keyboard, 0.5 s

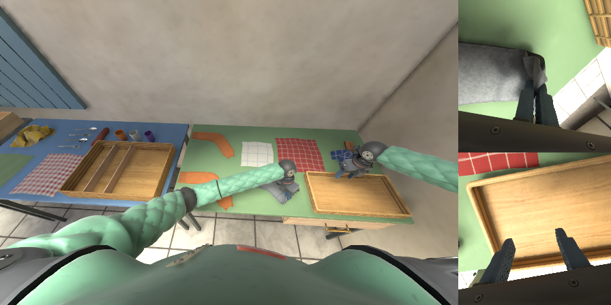R 589 704 385, 0 100 0, 100 0 0, 58. L 321 823 322, 22 92 -33, 51 -40 -76, 5. Base. Head 0 52. Camera 1667, 0 79 61, 100 1 0

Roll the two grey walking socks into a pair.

L> a7 w12 k12 l8 x5
